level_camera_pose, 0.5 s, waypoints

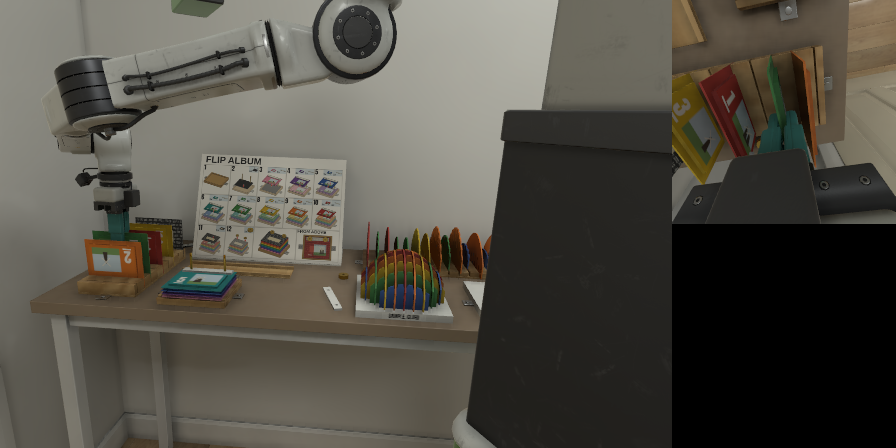R -487 289 908, 0 100 -4, -7 -4 -100, 7. Base. Camera 372, 1 25 97, 100 -4 0
R378572477500600496493496400007 B500500500

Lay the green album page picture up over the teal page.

R383556476502598520503520402000
